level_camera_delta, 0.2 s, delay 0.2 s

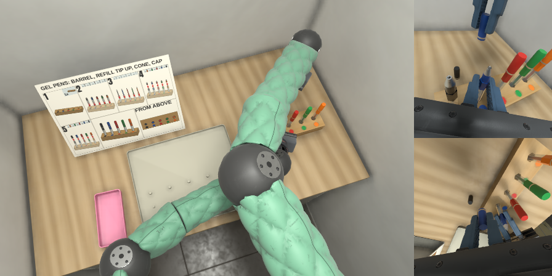R 253 910 523, -13 97 -21, 83 -1 -56, 15. L 254 977 448, 22 46 86, 97 -1 -24, 15. Base. Camera 1068, 0 93 37, 100 0 0

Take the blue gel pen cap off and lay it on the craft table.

R502593517501500500485 L499500500500500500495 B500500500
